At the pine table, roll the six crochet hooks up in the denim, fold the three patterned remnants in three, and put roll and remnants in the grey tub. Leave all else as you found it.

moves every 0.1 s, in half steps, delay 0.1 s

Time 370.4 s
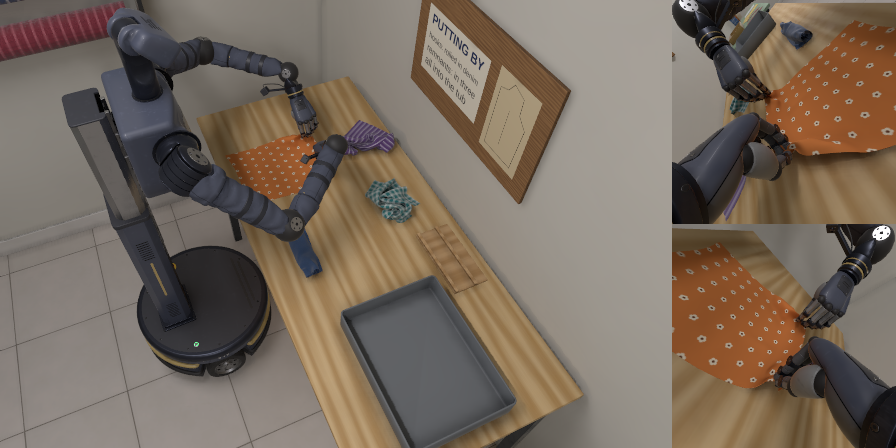C552 R490837575509599506457499590000t515544625i522550625m505550626r488547622l472549609e466801482 L470837618509599504458500591000t517454621i522440625m504441625r488445622l472443609e382778656

R483474470506500482500 L474474485508500484500
R478476472507500480500 L472474484509500481500
R475478476509500479500 L469478483509500479500
R467484479510500478500 L464484482510500478500
R463486479510500476500 L461486484512500478500
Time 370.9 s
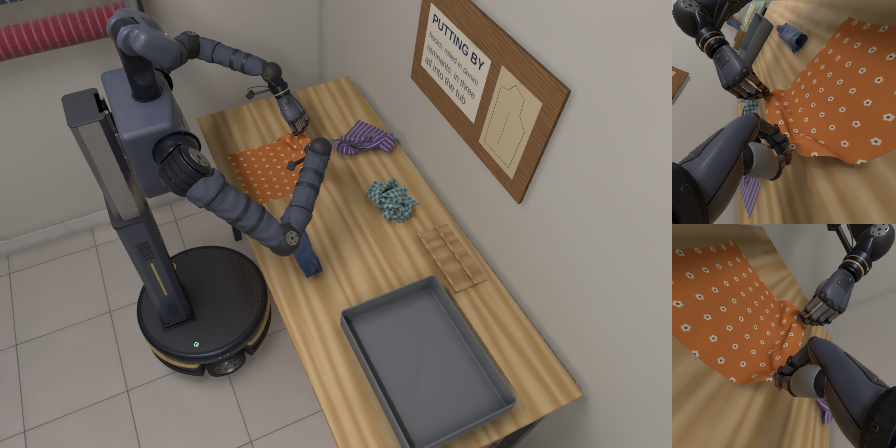C552 R484830568528595514457500590000t515544625i522550625m505550626r488547622l472549609e463803467 L462831613528595513458500591000t517454621i522440625m504440625r488445622l472443609e369774661

R459490480512500476500 L456490484512498476500
R459494480512500476500 L456494484512498476500
R459500480512500476500 L458500483512500476500
R462506481512500476500 L463504483512500476500
R464512482512500476500 L465512484512500476500
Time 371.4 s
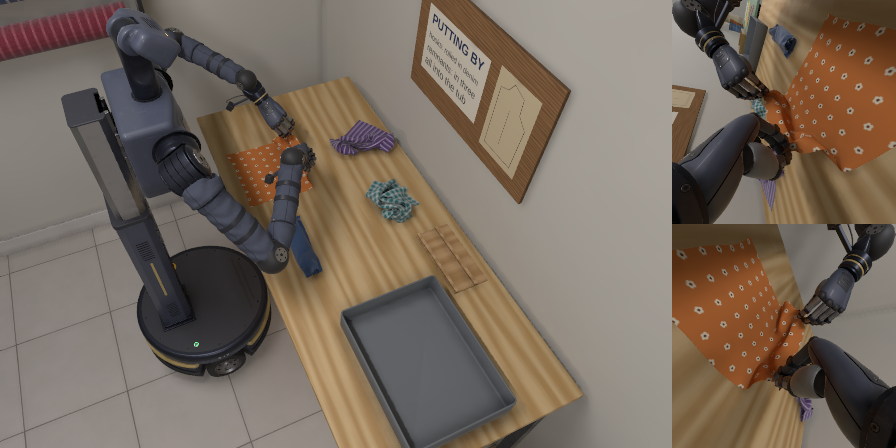C552 R474829564547585522457500590000t515544625i522550626m505550627r488547622l472549609e456806458 L453829609547585522457500590000t517454621i522440625m504440625r488445622l472443609e357773662

R464514482512500476500 L465516484512500476500
R464518482512500476500 L465518484512500476500
R467520483512500476500 L466520486512500476500
R470522485512500476500 L469522487512500476500
R470524486512500476500 L470524486513500475500
